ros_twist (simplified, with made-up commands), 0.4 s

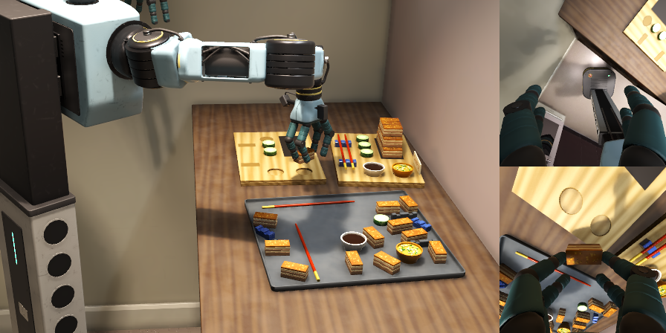R 450 -307 93, -1 -10 -100, 100 2 -1, 45, tips 19 -28 131, 19 33 131, -19 28 131, -19 -27 131. L 349 218 336, 0 0 -100, 0 -100 0, 112, tips 19 66 131, 19 -66 131, -19 -66 131, -19 66 131. Base. Camera -676 -1403 789, 59 69 -43, 76 -65 2

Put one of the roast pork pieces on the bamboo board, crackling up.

right_twist: {linear: {x: 0.128, y: 0.202, z: -0.011}, angular: {x: 0.01, y: 0.01, z: -1.08}}
right_gripper: {position: 0.029}
right_thumb: {thumb_x: 0.000, thumb_y: 0.004, thumb_z: -0.001}
right_index: {index_x: 0.000, index_y: -0.005, index_z: 0.000}
right_middle: {middle_x: 0.000, middle_y: -0.004, middle_z: -0.001}
right_ring: {ring_x: 0.000, ring_y: 0.005, ring_z: -0.001}
left_twist: {linear: {x: 0.000, y: 0.001, z: 0.000}, angular: {x: 0.00, y: 0.00, z: 0.00}}
left_gripper: {position: 0.112}
left_thumb: {thumb_x: 0.000, thumb_y: 0.000, thumb_z: 0.000}
left_index: {index_x: 0.000, index_y: 0.000, index_z: 0.000}
left_middle: {middle_x: 0.000, middle_y: 0.000, middle_z: 0.000}
left_ring: {ring_x: 0.000, ring_y: 0.000, ring_z: 0.000}
cmd_vel: {linear: {x: 0.000, y: 0.000}, angular: {z: 0.000}}
